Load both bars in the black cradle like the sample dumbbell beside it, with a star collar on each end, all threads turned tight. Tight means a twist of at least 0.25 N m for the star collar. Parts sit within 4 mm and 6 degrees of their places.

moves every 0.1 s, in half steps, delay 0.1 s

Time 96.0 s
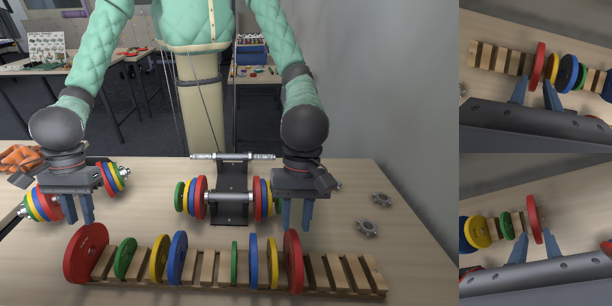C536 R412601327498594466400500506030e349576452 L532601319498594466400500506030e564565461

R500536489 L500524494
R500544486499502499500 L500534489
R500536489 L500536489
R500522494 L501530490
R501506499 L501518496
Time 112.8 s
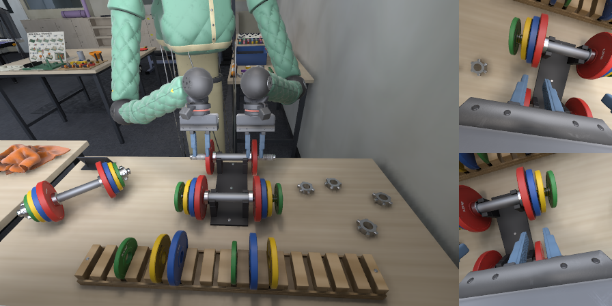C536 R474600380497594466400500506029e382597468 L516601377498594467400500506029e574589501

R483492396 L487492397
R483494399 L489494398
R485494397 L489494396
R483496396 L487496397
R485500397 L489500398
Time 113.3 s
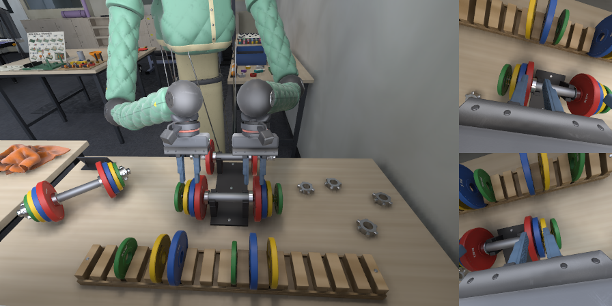C536 R469600351497594467400500506029e386590453 L513600347498594467400500506029e563580478

R488506400e520464439 L490506400
R488510406 L490510405
R489512418 L492512418
R494514439 L497514439
R499510463 L499510463
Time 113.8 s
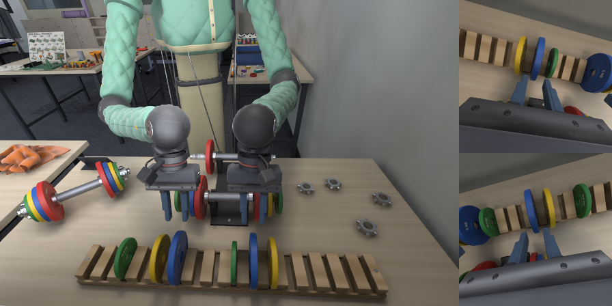C536 R466605325498594467400500506029e390582441 L510604322498594467400500506029e552570461

R499506480 L501508482
R501500493 L501502493
hold
hold
L500498503
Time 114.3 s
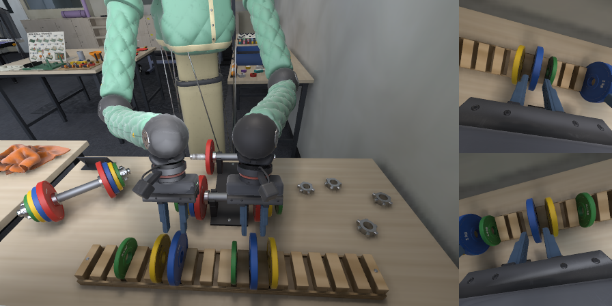C536 R466605323498594466400500506029e391581439 L510605320498594466400500506029e550568459

hold
hold
R503496503 L504496504
R504496501
L504498504
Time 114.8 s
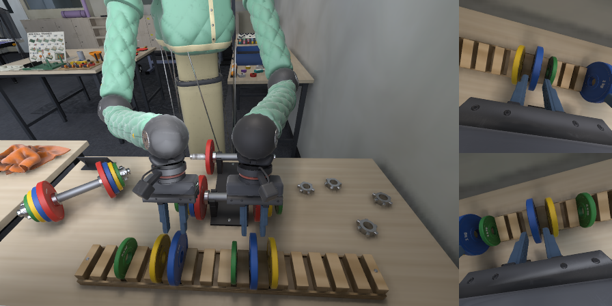C536 R466606323498594466400500506029e391581439 L510605320498594466400500506029e551568459

hold
R502496504
hold
R500502500 L500502500
R500514497 L500512497
R500528492 L498526493
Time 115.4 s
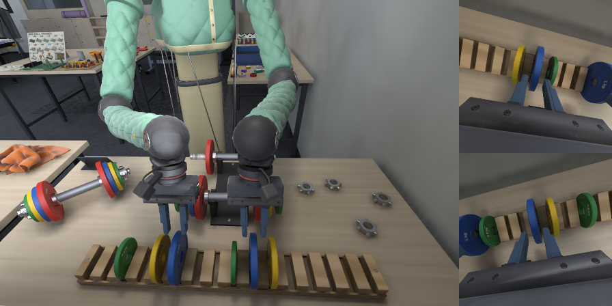C536 R466608322498594466400500506029e391581439 L510608319498594466400500506029e550568459

R500540486 L500540489
R500538486 L501540487
R501526493 L501528490499500501500
R501512499 L500512497
hold
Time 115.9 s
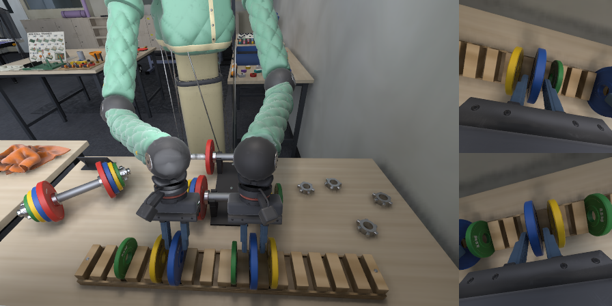C536 R466616319498594466400500506029e393582440 L510617316498594466400500506029e547568457

hold
hold
R501496501500500500471 L501496501500500500471
hold
hold
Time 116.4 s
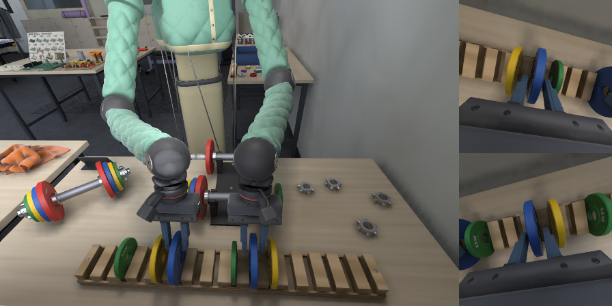C536 R466616319498594466400500506015e393582440 L510616316498594466400500506021e547568457

hold
hold
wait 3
R502486504 L500484506e498484484
R502472507 L500472508
R502450510 L503450508
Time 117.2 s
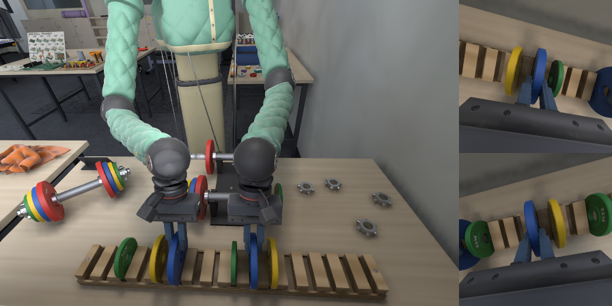C536 R466615319498594467400500506015e393582440 L510615316498594467400500506015e548567457

R502436513 L502436510
R502446513 L502438513
R502456510 L502456510
R502472504 L502476504
hold
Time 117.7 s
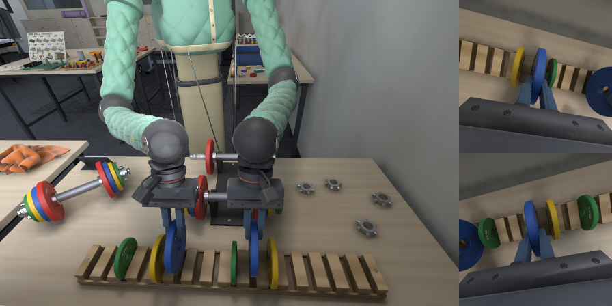C536 R466605321498594467400500506015e392580438 L510605318498594466400500506015e551567458

L501492501
hold
R500490506497500500500
L500488506497500500500
R502484507 L500482508
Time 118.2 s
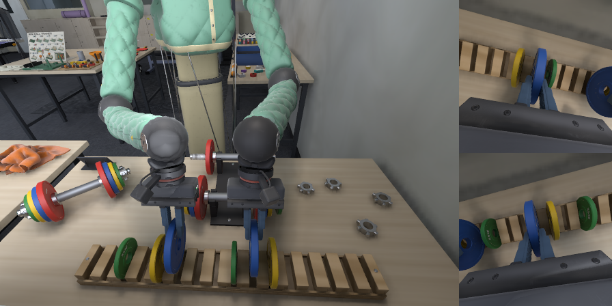C536 R466605321498594466400500506015e392581439 L510605318498594466400500506015e551567458

R502472510 L503472511
R501456520 L506454522
R501436534e496492490 L509434537
R500424550e491494495 L517422555
R497420564e489500503 L526422571
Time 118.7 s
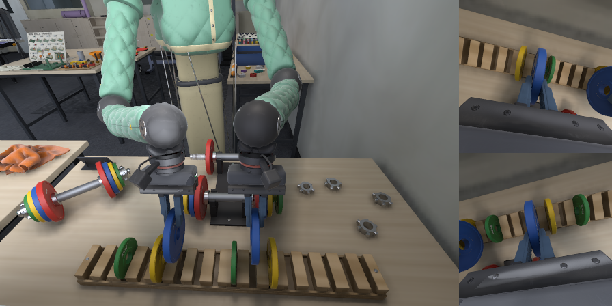C536 R466594327498594466400500506015e389581439 L512593325498594466400500506015e556569461

R496430579e485508513 L533432584
R492442589 L539446590
R488460597 L543462594
R486476597 L546474594
R486490599 L549484594
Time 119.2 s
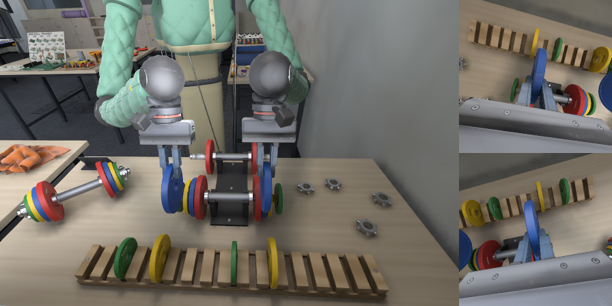C536 R463582351498594466400500506015e381586448 L522582349498594466400500506015e571576477

R484500601 L551492595
R483510602 L552498599
R483516602497500500500e463522559 L553502598
R484520601 L553508598
R483524597 L549512596e552512582
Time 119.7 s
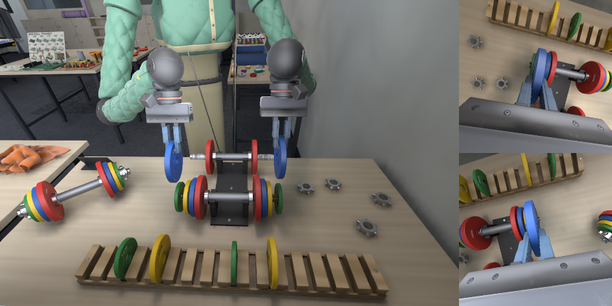C536 R458586378498594465400500506015e371593466 L536583375498594466400500506015e585583499

R481530595 L548520595e549510588
R480534597 L545528595e543510594
R481536595 L539540592e538510597
R484540592 L531550587e531508595
R488546582 L519562576
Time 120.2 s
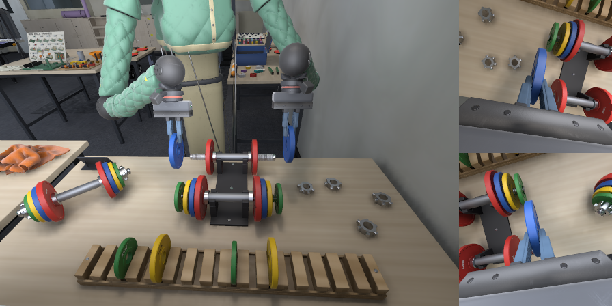C536 R453596401498594465400500506015e359597488 L546592398498594465400500506015e597586527

R492554572 L507572562
R500556555 L495572543
R505552535 L487566526
R508538518 L485546513
R507522510 L489524506
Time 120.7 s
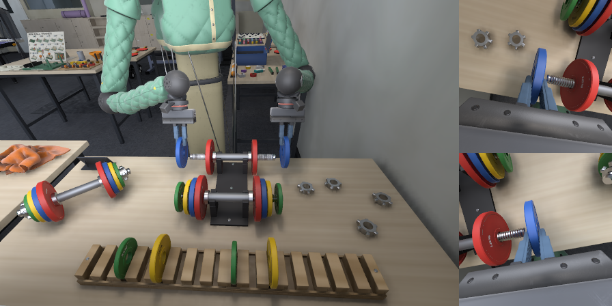C536 R454613416498594465400500506015e354599502 L546613410498594466400500506015e596589542

R504506504 L493508504
R500496503 L496498504
hold
hold
R497492503
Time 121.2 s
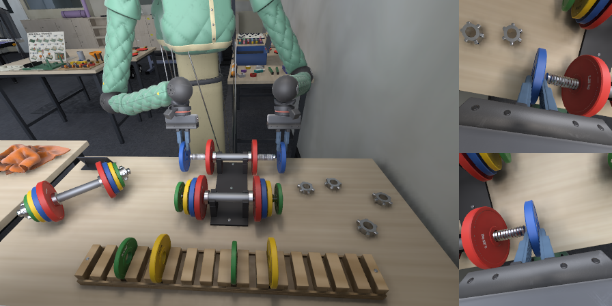C536 R454615416498594466400500506015e355599503 L545616410498594466400500506015e595589543

hold
hold
R496492502 L497490500
hold
R496492502
hold
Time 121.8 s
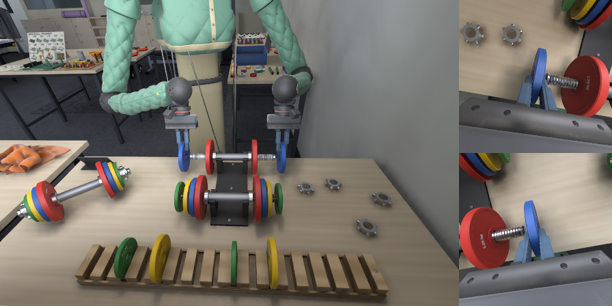C536 R454616416498594466400500506015e354599503 L545615410498594466400500506015e595589542

hold
R507492501 L492490503
R513490501 L486490503
R518490501e518504481 L480492503
R518490501 L480492503
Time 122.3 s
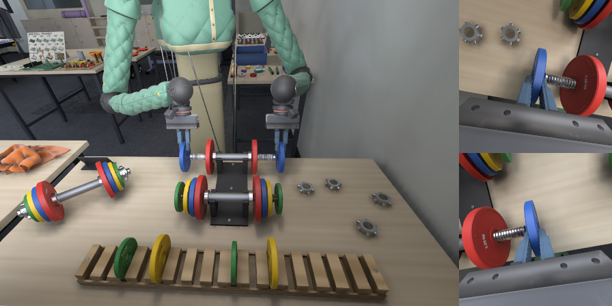C536 R456615416498594466400500506015e356599502 L543615410498594466400500506015e594590542

R517492502 L480490503
R514492502 L483490503
hold
hold
hold
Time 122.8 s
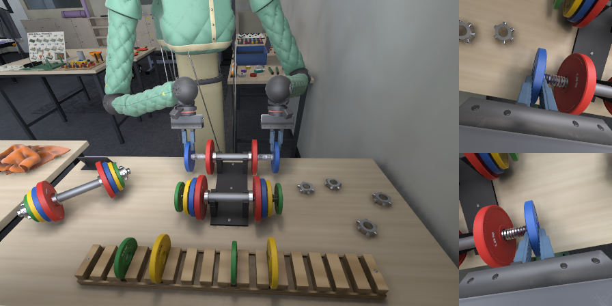C536 R459615415498594466400500506015e359600500 L540615410498594466400500506015e592591541

R511492503 L487492505
R524492501 L473490505
R538490500 L460490504
R544490500 L455490504
R538492500 L459492505
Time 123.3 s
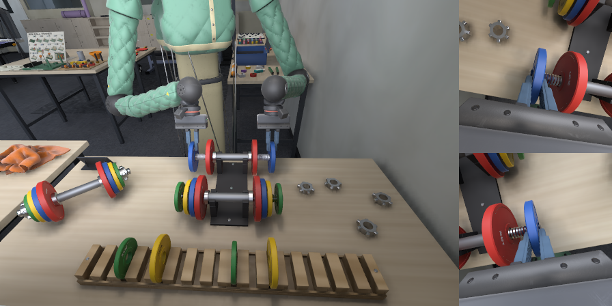C536 R467615415498594465400500506015e367602498 L532615411498594466400500506015e588593539

R523498499500500500510 L475498503500500500510
R510498501500500500505 L487496502499500501505
L493496502
hold
hold
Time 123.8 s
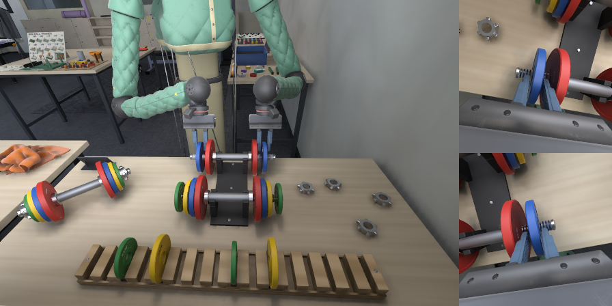C536 R470615415498594466400500506020e370603497 L529615411497594465400499506020e586594539

hold
hold
R499496501
hold
hold
hold
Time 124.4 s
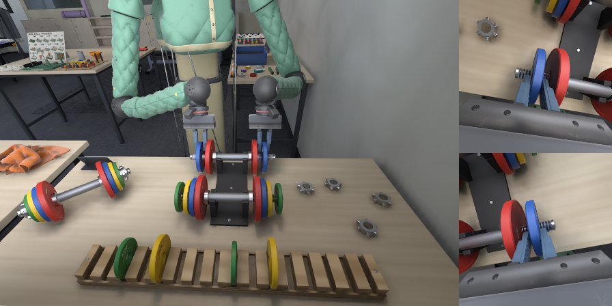C536 R470615415498594466400500506020e370603497 L529615411497594465400499506020e586594539

hold
R499486499 L500484497
R498472493 L500468492
R498452484e510496466 L497446483
R497438477500500500507e514494456 L495432473501500499507
R493440466e519494451 L495436453
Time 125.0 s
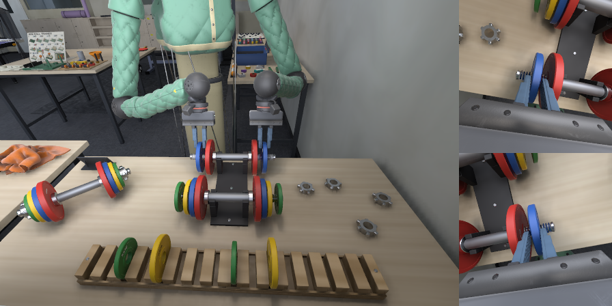C536 R470606411498594465400500506020e372602491 L528605407497594466400500506027e586593531

R492452454 L494450434
R488468431 L491468414
R484484413 L489484401
R482496406 L489496396
R483504407 L489500396
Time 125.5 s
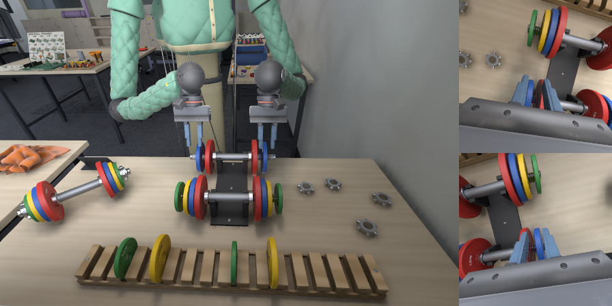C536 R467600393497594466400500506027e375599478 L527598385498594466400500506027e579590508

R483508407e504480446 L490502397
R482508406e504478443 L489502396497500500500
R482508406 L489502396
R482508406 L492504396
R483508404 L492506396
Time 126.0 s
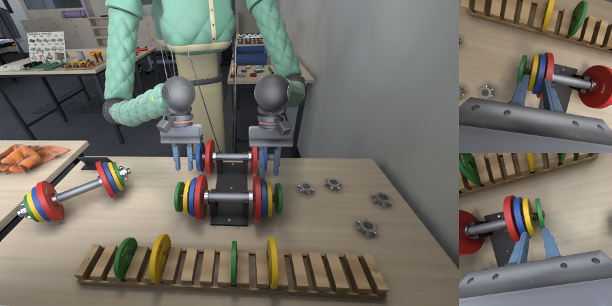C536 R462603364498594466400500506027e377594464 L524600353498594466400500506027e569583485

R485508406 L492510396
R483508407 L492512398
R482508406 L493516403
R485508411 L495518421
R486506415e521468443 L497518436
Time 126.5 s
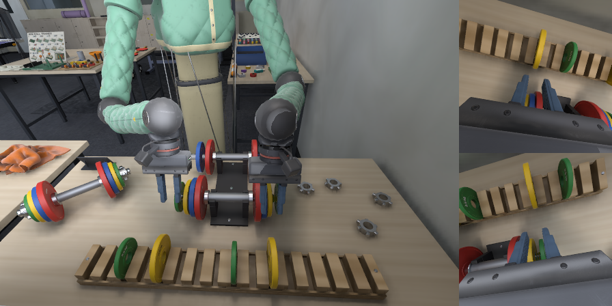C536 R457607337498594466400500506027e381587451 L521605325498594466400500506027e558572465

R490504432 L499514460
R492500445 L501508479
R496500466 L501500493
R499496480 L501498501
R500498494
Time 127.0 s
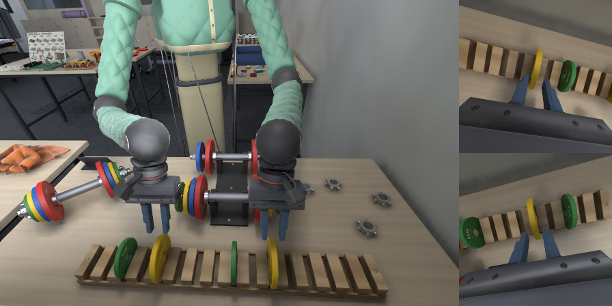C536 R455608324498594466400500506027e383583443 L521608318498594466400500506027e554569460

R500496500
hold
hold
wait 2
R504496504 L503496503
R506494506 L504496504
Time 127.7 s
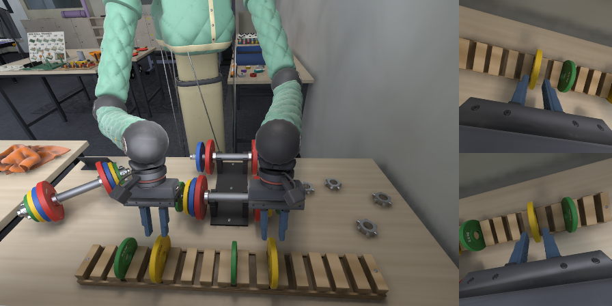C536 R455608323498594466400500506027e384583443 L521608318498594466400500506027e554569460

R504494504
hold
hold
R501506499 L500504500
R500516494 L500516497
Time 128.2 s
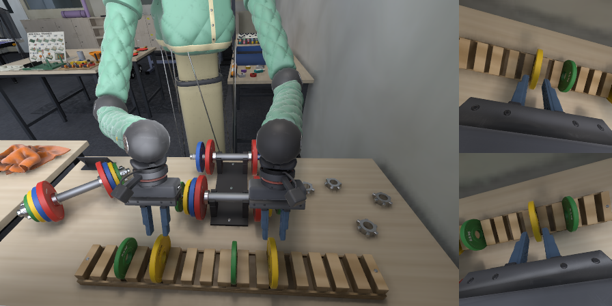C536 R456609323498594466400500506027e384583443 L521609318498594466400500506027e554569460

R498526490 L501528493
R500530489 L501532490
R501524493 L501524493
R501512496 L500514497
R500504500
